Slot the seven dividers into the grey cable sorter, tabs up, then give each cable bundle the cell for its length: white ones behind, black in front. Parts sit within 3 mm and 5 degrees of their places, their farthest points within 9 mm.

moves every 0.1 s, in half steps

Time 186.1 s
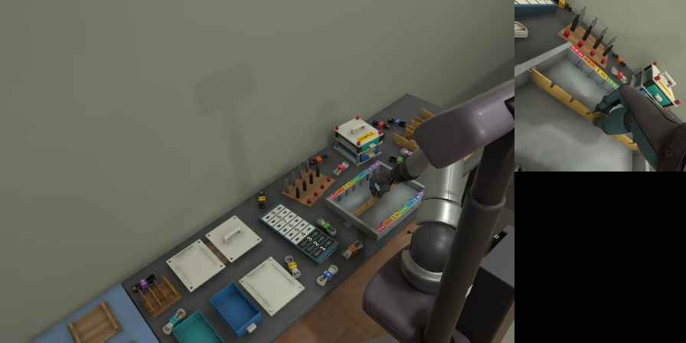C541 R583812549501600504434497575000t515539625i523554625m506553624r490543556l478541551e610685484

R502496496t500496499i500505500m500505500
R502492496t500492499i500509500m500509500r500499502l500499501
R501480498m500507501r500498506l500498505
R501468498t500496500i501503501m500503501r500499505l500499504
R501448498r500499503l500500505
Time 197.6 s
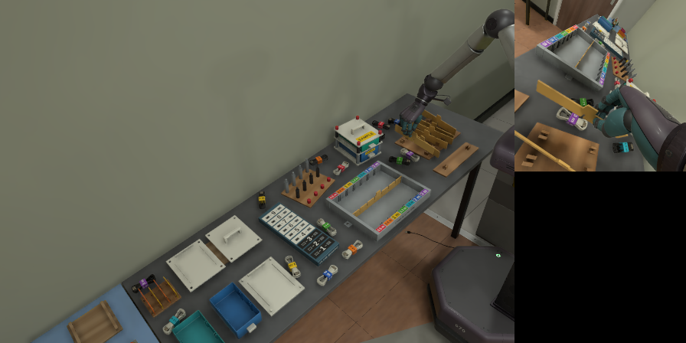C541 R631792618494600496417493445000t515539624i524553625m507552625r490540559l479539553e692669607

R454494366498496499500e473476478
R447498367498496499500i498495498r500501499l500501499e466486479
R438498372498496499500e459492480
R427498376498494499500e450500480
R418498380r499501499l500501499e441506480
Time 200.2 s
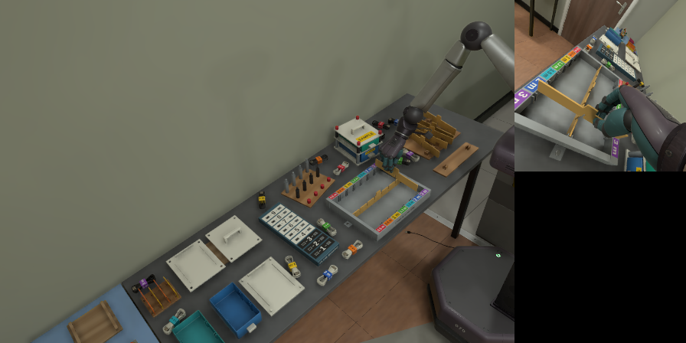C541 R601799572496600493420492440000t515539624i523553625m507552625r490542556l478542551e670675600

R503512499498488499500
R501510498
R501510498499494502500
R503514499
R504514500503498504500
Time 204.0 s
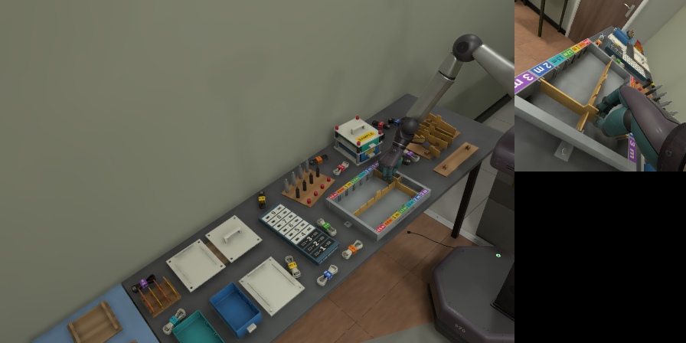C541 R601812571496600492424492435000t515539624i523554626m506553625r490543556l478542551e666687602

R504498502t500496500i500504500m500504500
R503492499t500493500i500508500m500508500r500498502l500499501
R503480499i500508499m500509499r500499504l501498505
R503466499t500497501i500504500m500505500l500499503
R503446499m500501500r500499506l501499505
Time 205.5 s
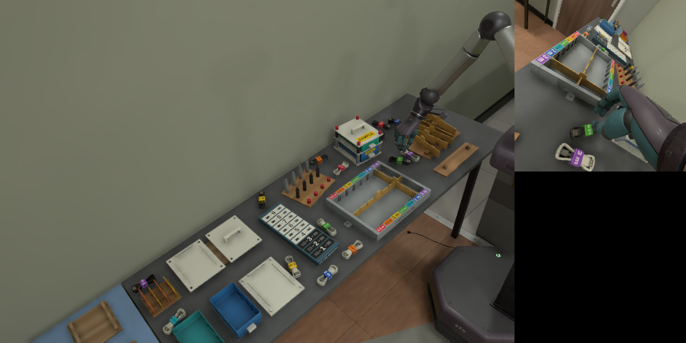C541 R624796603494600495416492446014t515533625i523561625m506562625r490540566l479539560e687670606

R592498618503514499500e554502517
R592498618503516499500e550504516
R591498615502516501500e548508515
R587498609502514501500
R580500601502512501500
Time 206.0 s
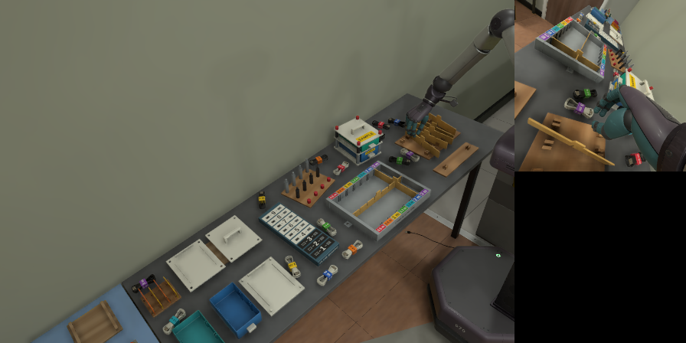C541 R641796626494600497411493455014t515533625i523561625m506562625r490540566l479539560e698671609

R562502579503510499500
R546506556501508498500
R525504530
R514504513
hold
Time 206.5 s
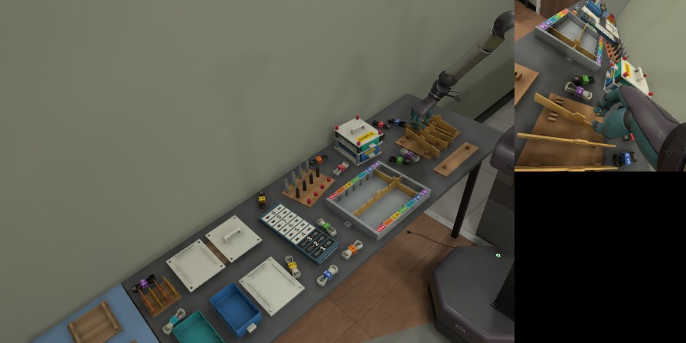C541 R648797635494600497409493459014t515533625i523561625m506562625r490540566l479539560e702674611

hold
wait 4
R497498496
hold
hold
hold
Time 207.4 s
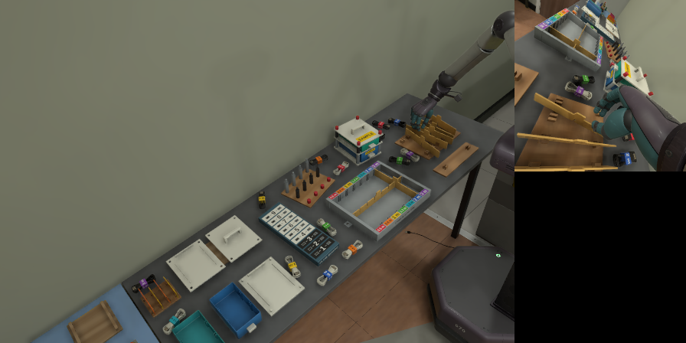C541 R648797635494600497409494459014t515533625i523561625m506562625r490540566l479539560e702674611

hold
R499512497502498501500
R495526496
R495540496499496502500
R495548496
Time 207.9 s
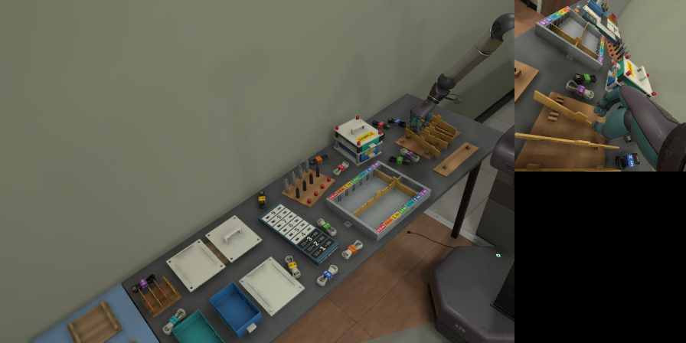C541 R647801635494600497410493458014t515533625i523561625m506562625r490540566l479539560e702676612

R499550497
R499546497
R501540498
R501534498
hold
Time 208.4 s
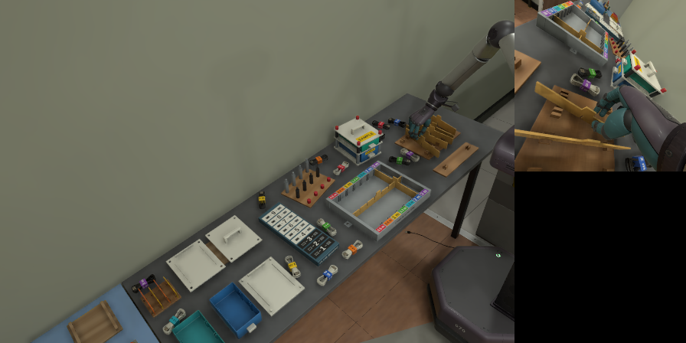C541 R647810634494600497410493457014t515533625i523561625m506562625r490540566l479539560e702684615

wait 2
R501500498
R501500498
hold
Rt500505500i500496500m500495500
hold
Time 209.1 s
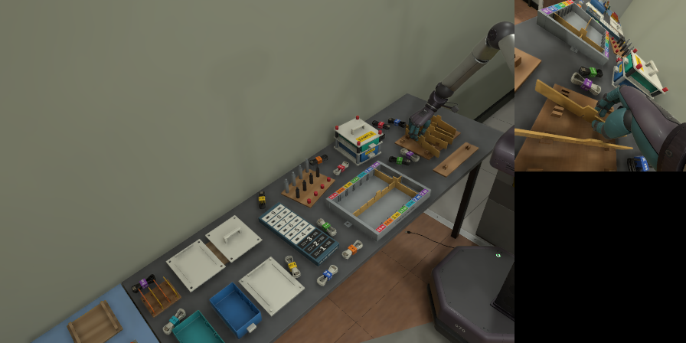C541 R647810635493600497410493457009t515535625i523559625m507559625r490540566l479539560e702685616

Rt500505500i500496500m500495500
Rt500505500i500496500m500495500
Rt500505500i500496500m500495500
Rt500505500i500495500m500495500
Rt500500499i500495500m500500499
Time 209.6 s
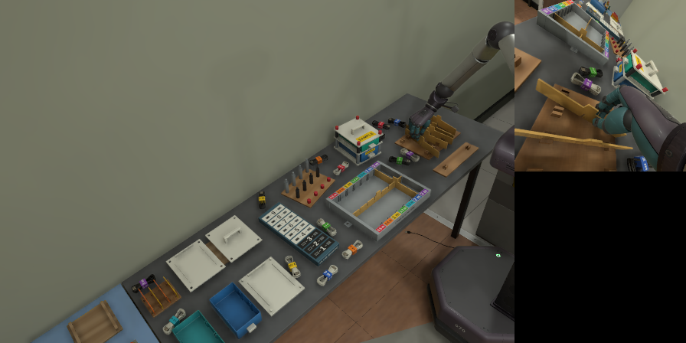C541 R647810635493600497410493457000t515539626i524554626m507554626r490540566l479539560e702685616

Rt500507497i500499499m499498498r500500499
Rt501512495i499498498m499496497r500500497l500500498
Rt501516495i499497498m499494498l501500497
R501498498i499495498r500500497
R501492498t501513496r500500497l501501497
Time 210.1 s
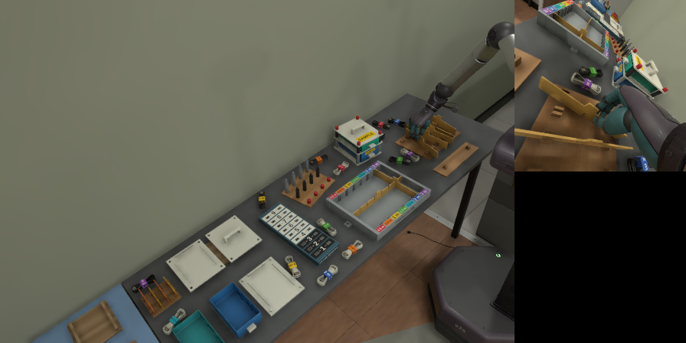C541 R647810635494600497410493457000t515541624i524555625m506554626r490540563l479539557e702685616

R501482498t501512496m500494497r500500497
R501468498i498493498r500500497l500500498
R501452498r500500497l500500498e496458485
R499422497e494436475
R495400488i499494497r500501497l500501498
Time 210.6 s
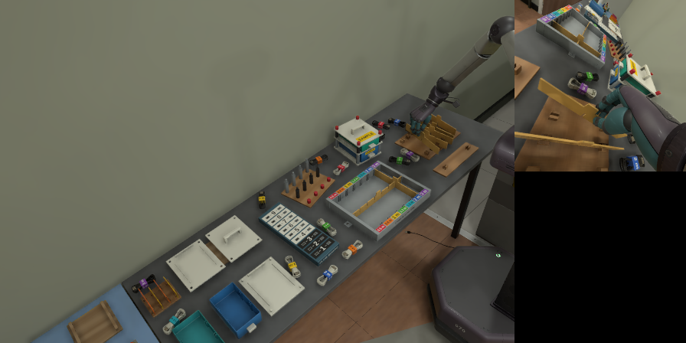C541 R647802635493600497410493457000t515540625i523554626m506554625r490540559l479540553e702680614

R470408461500496500500
R443434425500494500500
R419464396498490499500r500501499l500501499
R409484385498490499500e449472473
R406494378498490499500e443484476
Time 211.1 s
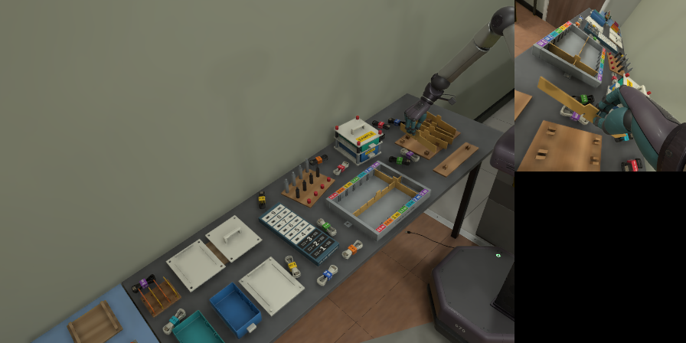C541 R635792619494600496412493453000t515541625i524554625m506554625r490542557l478542552e697668607

R406496378498490499500r499501499l500500499e440490477
R407498377500490500500e439496479
R406498378500488500500e437498478
R405498376499488502500e434504477
R405498376497488501500
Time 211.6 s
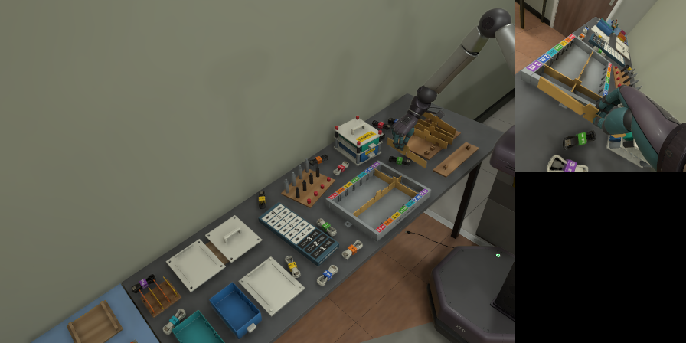C541 R616792595495600495416493446000t515541625i524554625m506554625r490542556l478542551e685666603

R405498376497490501500
R406498378498490499500
R409500380498490499500
R414506389500490500500
R430518406499492502500e432528471
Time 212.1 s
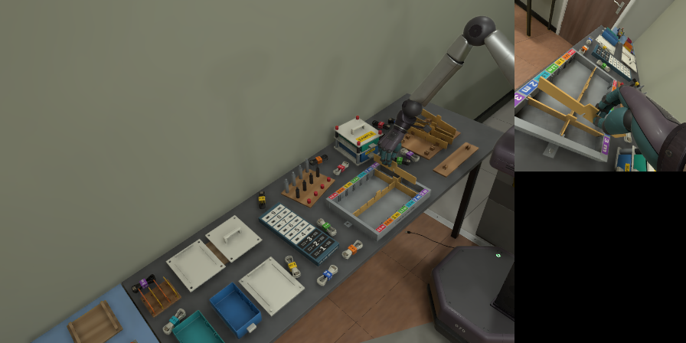C541 R597792572496600494420493441000t515541625i524554625m506554625r490542556l478542551e670669596

R447532430499494502500e442538483
R468534456e461538494
R485532477e478536505
R496520489
hold
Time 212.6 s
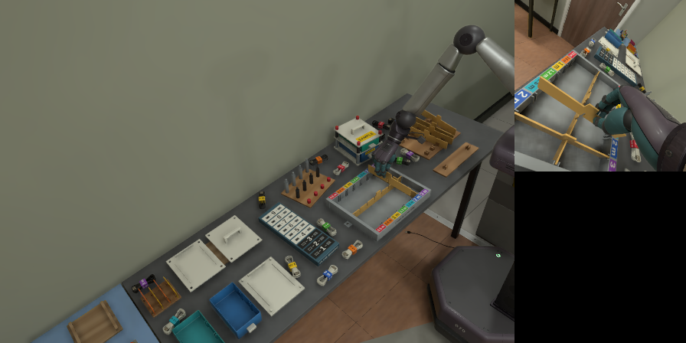C541 R592798565495600493421492439000t515541625i524554625m506554625r490542556l478542551e662675595

hold
hold
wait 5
R505498503
hold
hold
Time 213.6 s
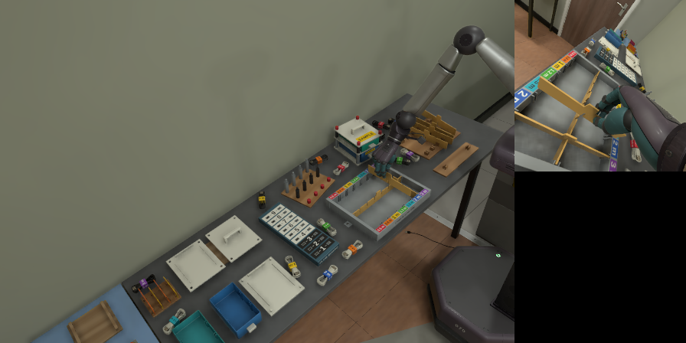C541 R592798565495600493421492439000t515541625i524554625m506554625r490542556l478542551e662676595

hold
hold
R503502499502498501500
R504506497503496504500
R504508497505494504500
R505510498506492505500
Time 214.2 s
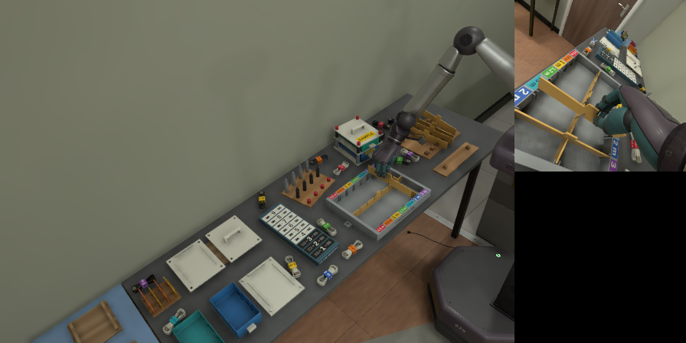C541 R592799565494600494422492438000t515541625i524554625m506554625r490542556l478542551e663677596

hold
R504506497505496504500
R503508499
R503512499
R504514500501498503500
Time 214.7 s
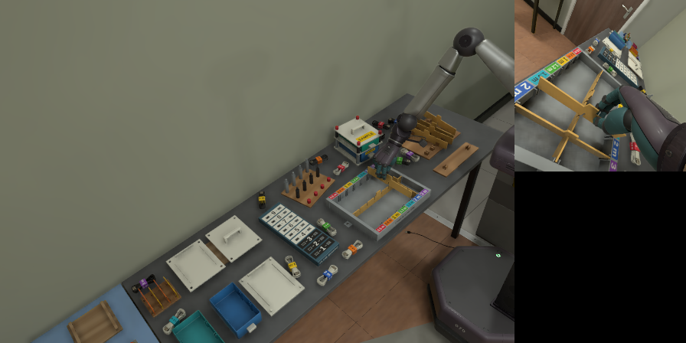C541 R592801565492600497424492435000t515541625i524554625m506554625r490542556l478542551e663679598

R504514497503498504500
R504514497505500504500
R504512495506500505500
R505508498
hold
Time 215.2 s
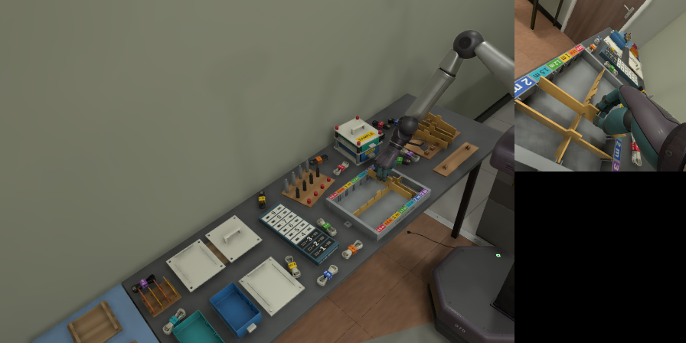C541 R592804565490599500425492435000t515541625i524554625m506554625r490542556l478542551e665683601

hold
hold
hold
R505502498t502522491i497489496m499490495r500500501l501500501
R506502496497500496500t504534482i496483492m499484491
R507506495495500496500t505538478i496480490m498481489
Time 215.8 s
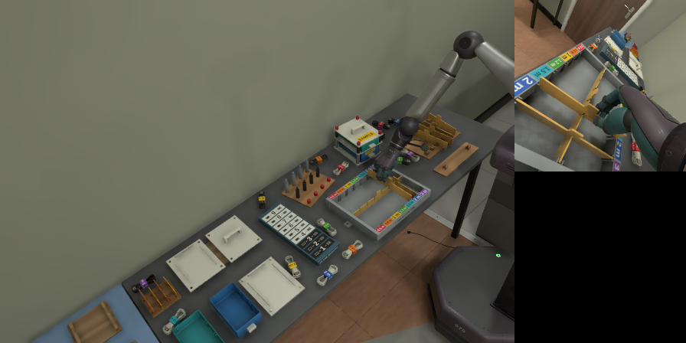C541 R593804564489599500425492435000t515542624i523554625m505554625r490542557l478542551e665683601

R506508496494500495500i496480490r500501500
R504512497494500495500m500481488r500501499l500500499
R502514501m498481489
R502514501495500497500
R502514501
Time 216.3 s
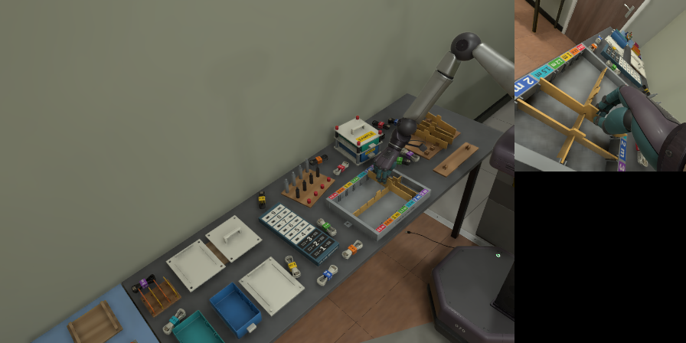C541 R593807564492600497424492435000t515542624i524554625m507554625r490543556l478542551e663684600

R501514503498500499500
R501514503500500500500
R501516503
R502516501
R502516501
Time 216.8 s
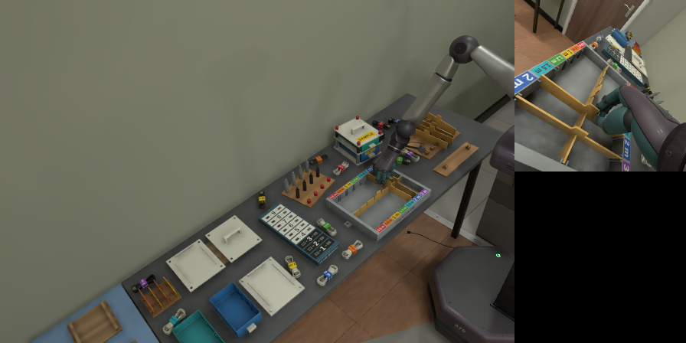C541 R592810565493600496424492435000t515542624i524554625m507554625r490543556l478542551e662687600

R503514499502500501500
R503516499
R503516499
R503516499
R504514502502500501500
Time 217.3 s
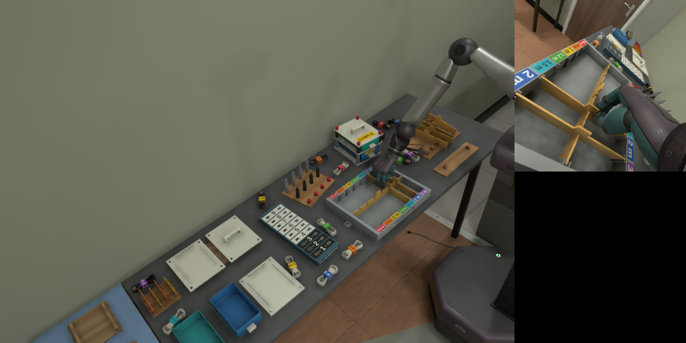C541 R592812565492600496424492435000t515542624i524554625m507554625r490543556l478542551e662689601

hold
hold
Rt505538478i496482491
hold
hold
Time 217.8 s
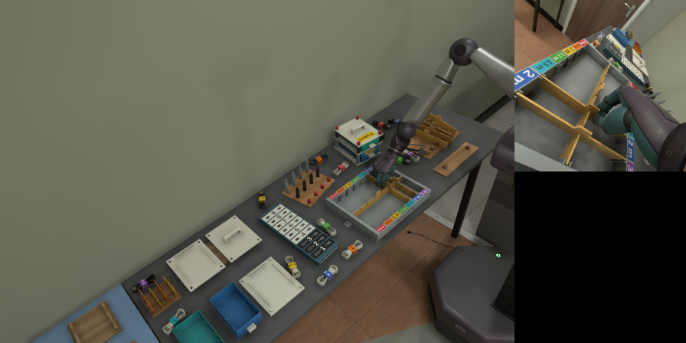C541 R593812564492600496424491435000t515542624i520554625m507554625r490543556l478542551e662690601

R501510503t505534481m498483490
R501506503t502517493i501491496m499492496
R501504503t500499500i501500500m501500500
R501500503t500497500i500503500m501502500
R502498501t500496500i499504500m500504500
R502492501t500491500i501508500m500507500r500499502l500499501
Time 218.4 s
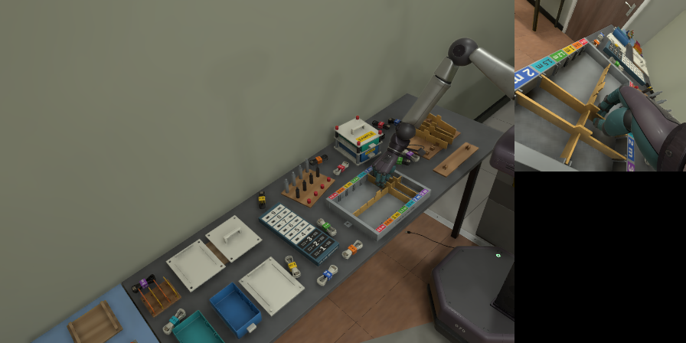C541 R592812565493600497424492435004t514538624i519558625m507557625r490543556l478542551e662690601

R503480499i501506501m500505500r500500504l501498505
R503468499t500495500i502502501m500503500r500499504l500499504
R503448499r500498506l500499503
R505432503i503499500r500498505l500500502e507432477
R521424526r500500503e519422478
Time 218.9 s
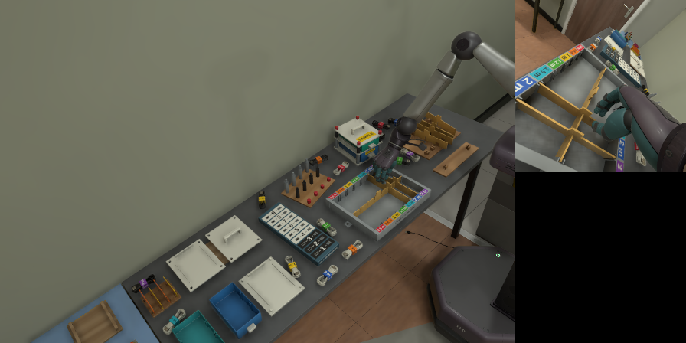C541 R593804565492600497424492435014t515532624i523561626m507562625r490540564l478540556e663683600

R542432551r500500502l501500502
R563452580r500500502
R580472597l500500502
R588488607l500500502
R591494611499500497500e557484524
